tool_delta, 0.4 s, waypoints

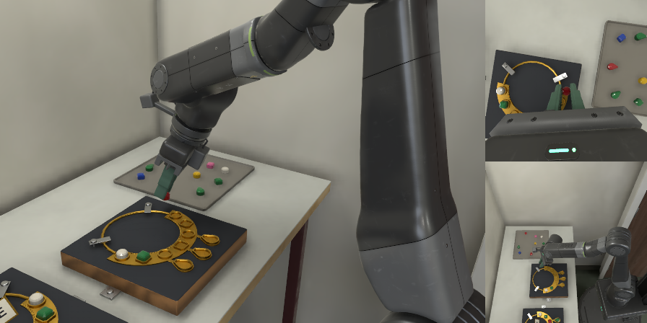R -126 410 758, -36 93 9, 23 -1 97, 16. Base. Camera 1286, 2 42 91, 100 -5 0

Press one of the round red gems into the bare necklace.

R464404488505500490484 B500500500
